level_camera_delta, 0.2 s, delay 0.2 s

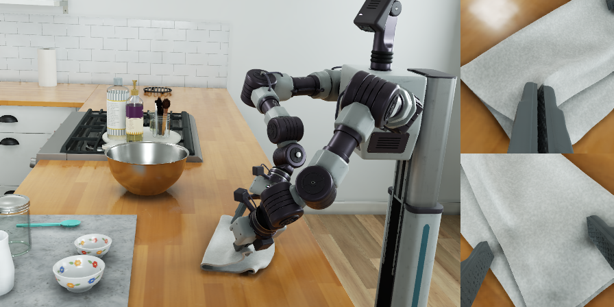R 88 579 1354, -42 71 -57, -81 -1 59, 104. L 45 557 1180, -34 72 60, 87 -1 50, 4. Camera 1510, 1 27 96, 100 -5 0

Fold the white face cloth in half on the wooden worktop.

R496502509500500500501 L496500509500500500496
